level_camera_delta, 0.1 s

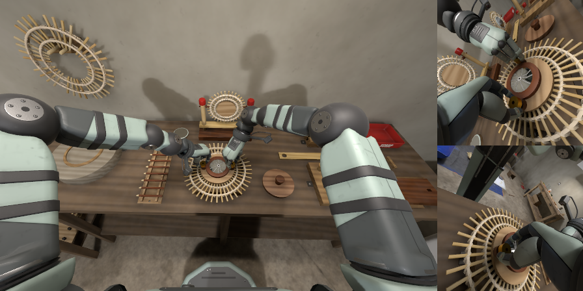R 54 567 372, 1 100 1, -69 1 -72, 10, tips 14 23 104, 14 54 105, 5 38 53, -8 35 47. L -61 571 377, 0 100 -2, -78 -1 -62, 9, tips 12 -23 104, 14 -54 105, 5 -37 54, -8 -34 49. Base. Head 0 50. Camera 649, 0 77 63, 100 0 0

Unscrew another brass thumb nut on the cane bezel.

R498500499500445500490t499512497i501490497m500500500r500501500 L500500500501445501491t504487497i501511497m500499500r500499499
